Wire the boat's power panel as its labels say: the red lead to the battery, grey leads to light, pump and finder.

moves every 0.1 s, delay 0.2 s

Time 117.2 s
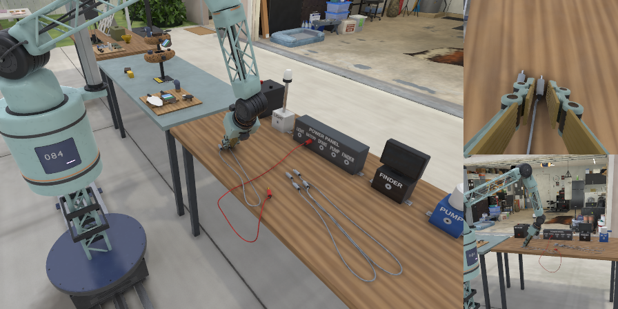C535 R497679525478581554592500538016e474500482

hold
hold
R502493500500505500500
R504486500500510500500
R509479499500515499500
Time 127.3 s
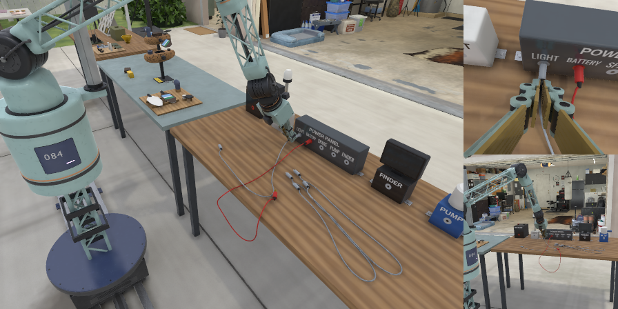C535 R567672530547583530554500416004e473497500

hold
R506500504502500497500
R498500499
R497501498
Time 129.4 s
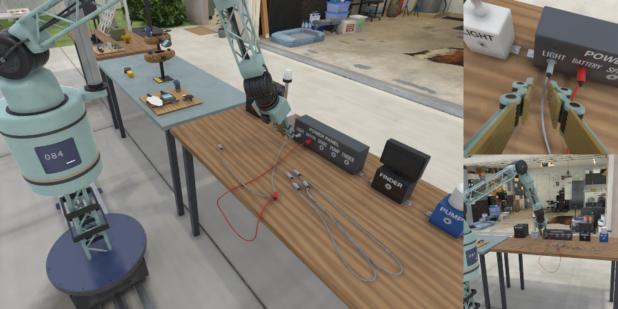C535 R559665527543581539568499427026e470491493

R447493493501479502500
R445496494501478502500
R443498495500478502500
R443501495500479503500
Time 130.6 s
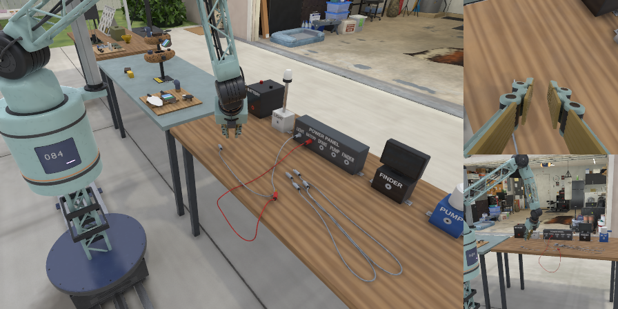C535 R498662521500582557600498504026e463480476

R490507500499486502500
R496505500499491501500
R499503500500495501500
hold
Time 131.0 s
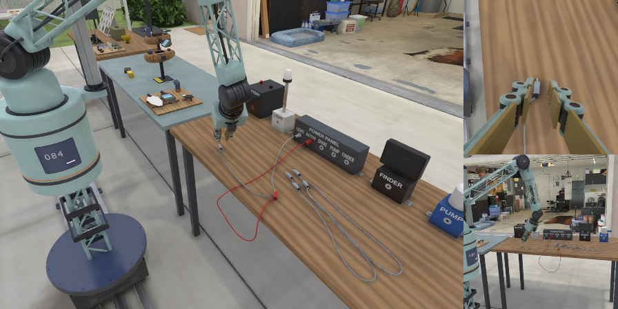C535 R489666520485582555596499528026e466484477

R500500500500499500500
hold
R500500500
R500502501
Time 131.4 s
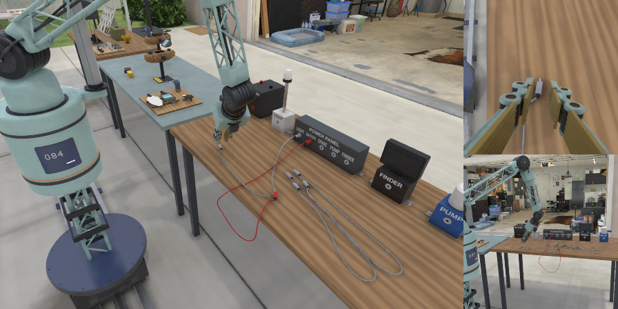C535 R489667520481582554595500533026e467486478

R499513504
R498524506500501500500
R498528507
R497522506
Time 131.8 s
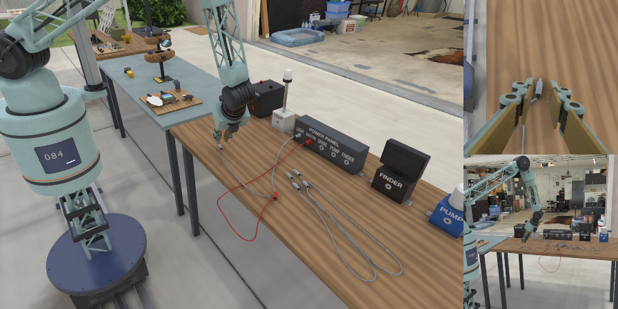C535 R489668521482582554594500533026e468487478

R498514504
R499508502
R500503500
R500501500
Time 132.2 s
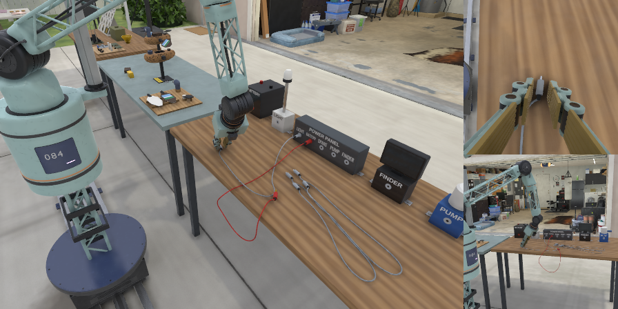C535 R488678523481582554595500532026e472495480

hold
R500500500500500500474
R500500500
hold
hold
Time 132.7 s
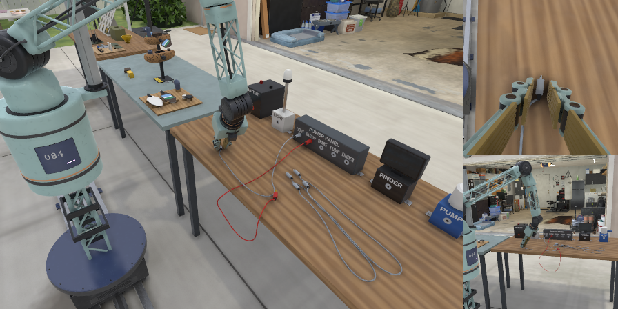C535 R488679523482582554595500532026e472495480

hold
hold
hold
hold
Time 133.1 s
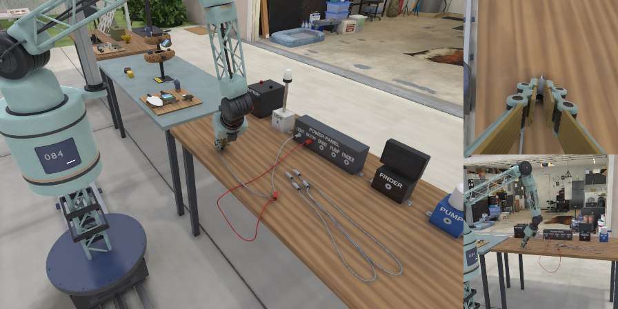C535 R488679523482582554595500532011e472495480

R501493501500504500500
R502486502500509500500
R507479505500514500500
R512477508500518500500
R518479511500519500500
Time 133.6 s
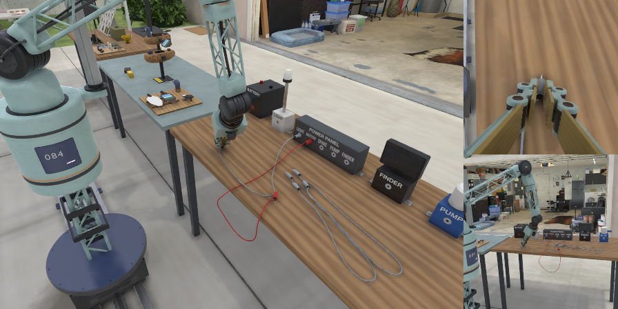C535 R488676524485582555597500526011e471493479

R522482514500519500500
R528486517501519500500
R531489519501519499500
R534492521501520499500
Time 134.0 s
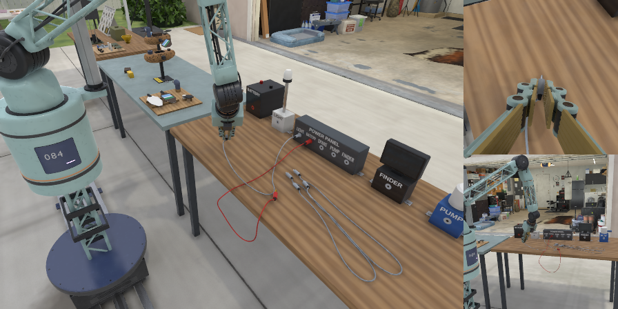C535 R495667528500583556600500500011e466483482

R537495524500520499500
R539497525500520499500
R540499526500520498500
R541501526500520498500
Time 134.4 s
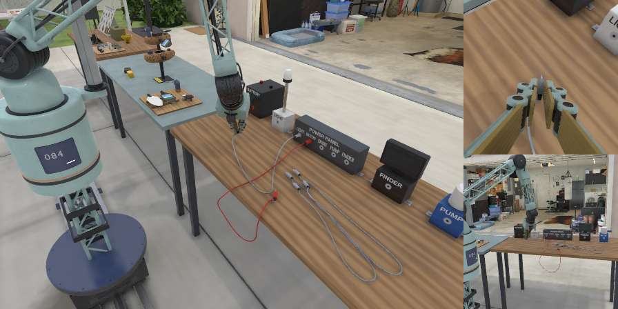C535 R509664536514582555596502473011e464481490

R541503525499520498500
R539505525499520498500
R538506525500521498500
R536508524500521498500
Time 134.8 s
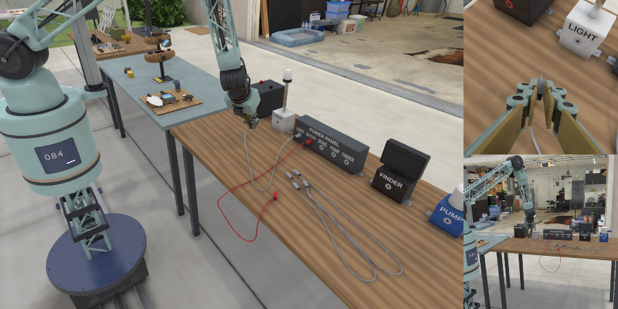C535 R525664547528583549585502448011e465482502

R534508521499520498500
R526507517499516498500
R518505512499513498500
R511503507499509498500
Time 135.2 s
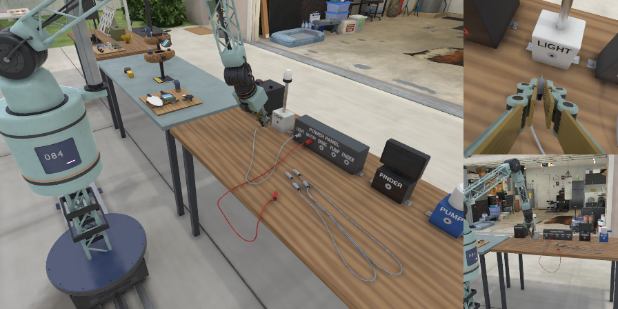C535 R540667556541583539568502426011e465487516

R507502505500505499500
R504501502500502499500
hold
hold
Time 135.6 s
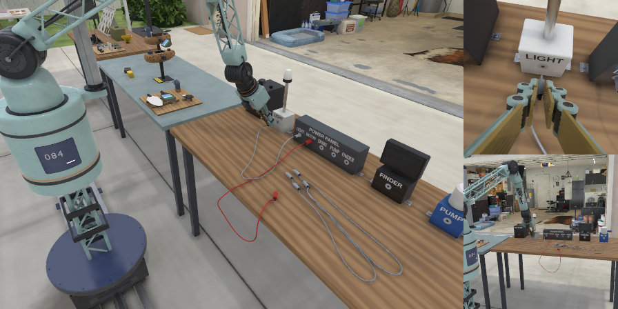C535 R546669560546583532557500418011e465489523

hold
R503500504500501500500
R506500507
R508500508500501500500
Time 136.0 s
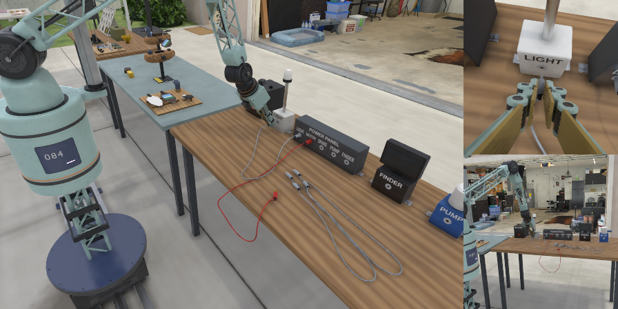C535 R546669560547582532557500418011e465489523

R507500505
R506500504
R506500504
R506500505
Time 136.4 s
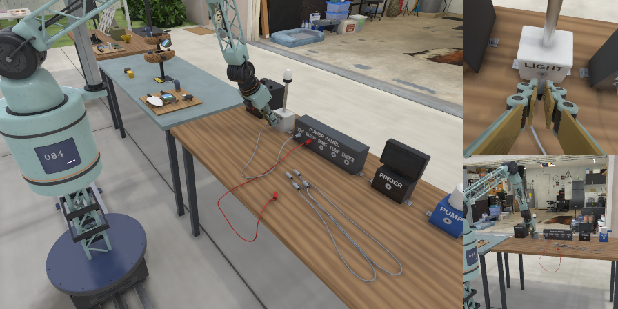C535 R549669562547582531555500417011e465490525

R508500506
R510500507
R511499507
R510499507501500498500
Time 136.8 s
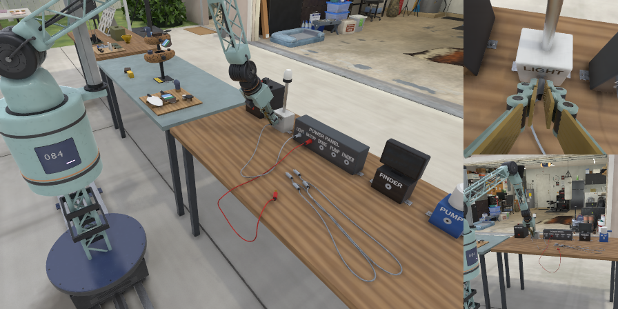C535 R550669563547583531555500417011e465491525

R508499505
hold
hold
R503500502
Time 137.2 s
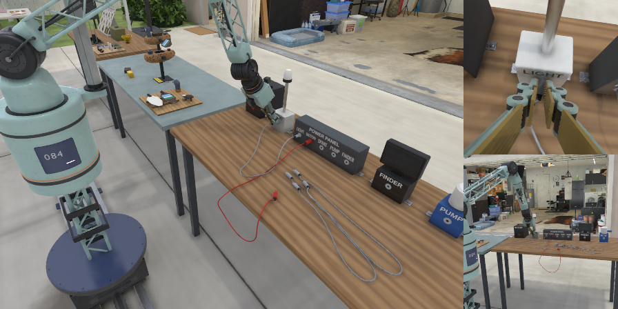C535 R551669564546583530555500417011e465491526

R499500499
R498500499
hold
hold
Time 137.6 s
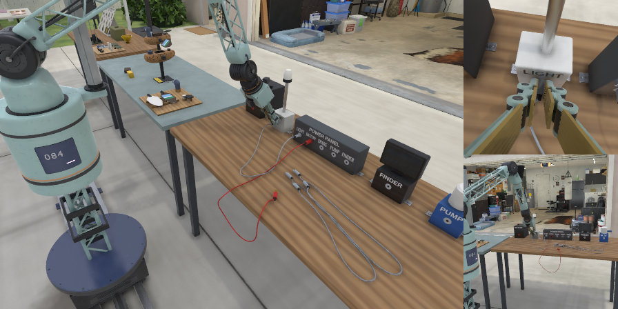C535 R551669564548582531555499417011e465491526

R499500499500500500514
hold
hold
hold
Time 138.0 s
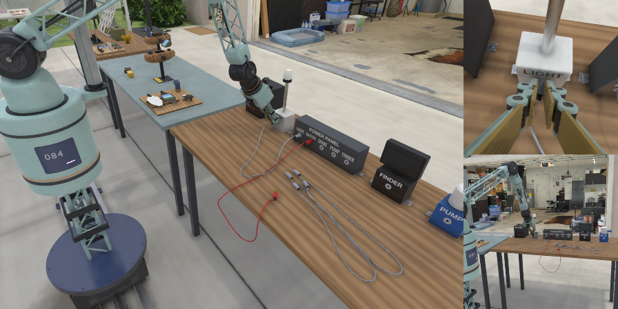C535 R551669564548582531555500417011e465491526

hold
hold
R497496496500498500500
R493487489500495500500
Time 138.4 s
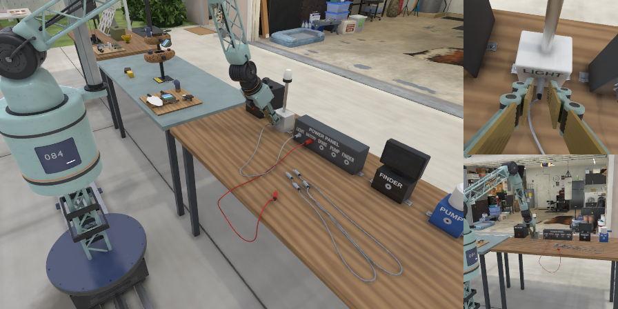C535 R551669564547582532555500417026e466491525

R488480476500492499500
R485479462501490500500
R483484451501489500500
R484486446501490501500
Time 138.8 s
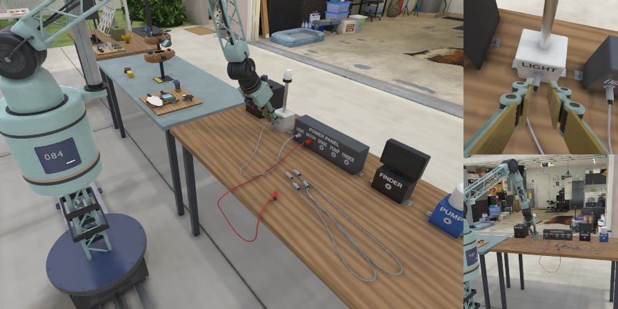C535 R547663557546582535562499421026e464486520

R484490445501491501500
R486492445501492501500
R486494444501493501500
R486495444500493501500
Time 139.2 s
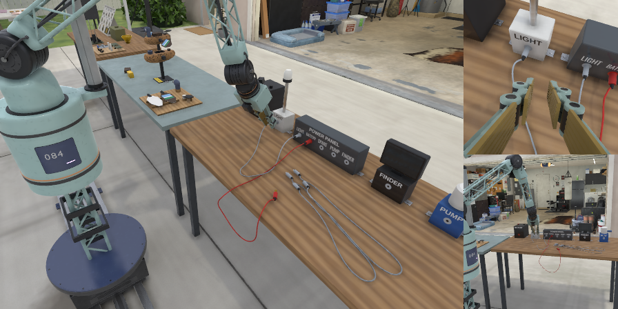C535 R541658536541581541572499430026e463480501

R486496443500493501500
R487496444500493501500
R488497444500494501500
R488498444500494501500
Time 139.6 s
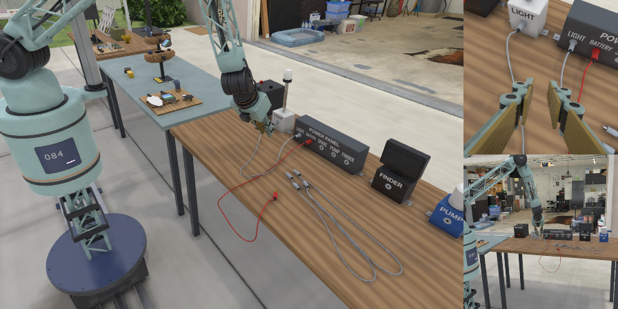C535 R535655513537581545578499437026e462477480

R488499443500494501500
R488499444500494500500
R488500444500494500500
R488500444500494500500
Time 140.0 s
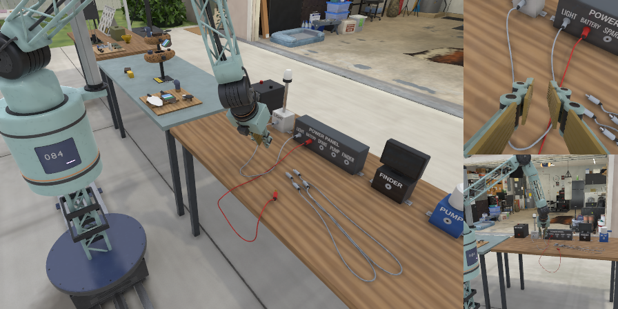C535 R529654489533581549583499444026e459477461

R489501444500495501500
R489502445500495501500
R489502444500494501500
R489502444500494500500
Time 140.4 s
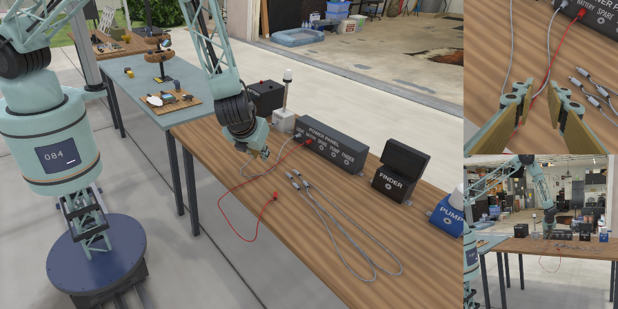C535 R524654466529580552587500451026e455479442

R489502444500494500500
R489502445499493500500
R490504444499493500500
R490505445500493500500
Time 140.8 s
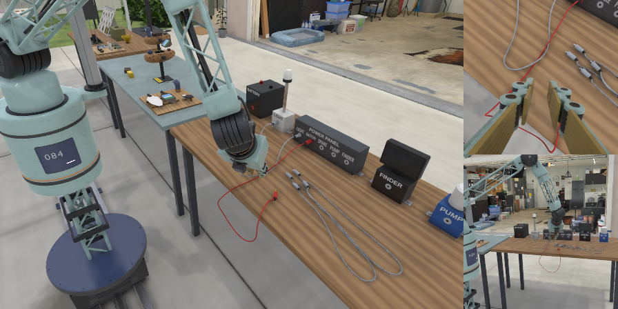C535 R519655443525580555591500459026e450483425

R490505445500492500500
R489507445500490500500
R491507452500490500500
R493509463500490500500
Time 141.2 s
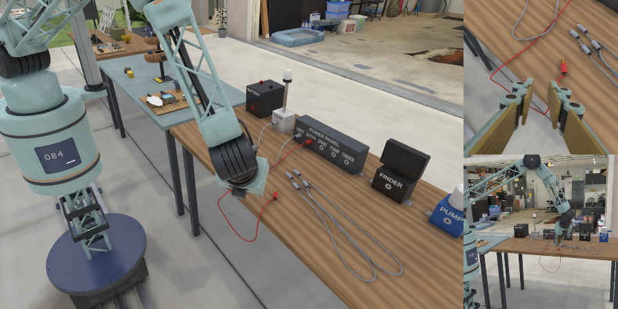C535 R514657420518580558595500470026e446490410

R496507478499492500500
R499505491499494500500
R501502498
R501501501
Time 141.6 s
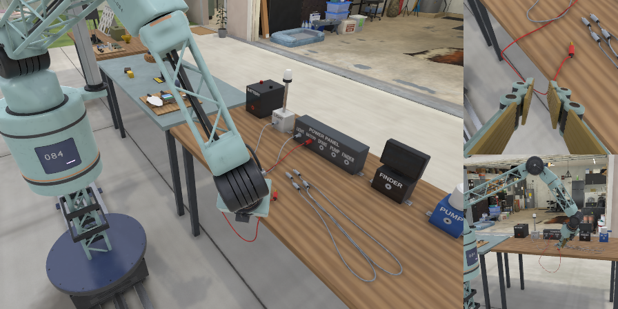C535 R511660406510579560599500483026e445500400

hold
hold
hold
B502500503
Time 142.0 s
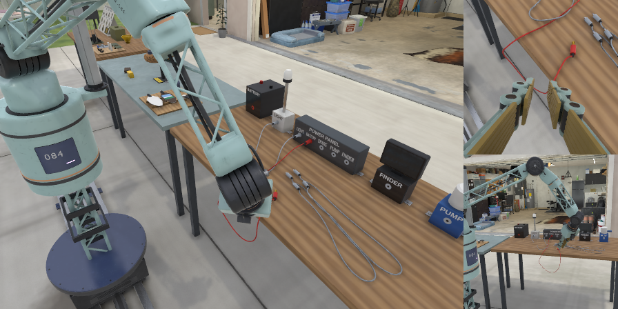C535 R512660406510579560599500485026e445501399

B510500512
B520500526
B532500540
B542499553
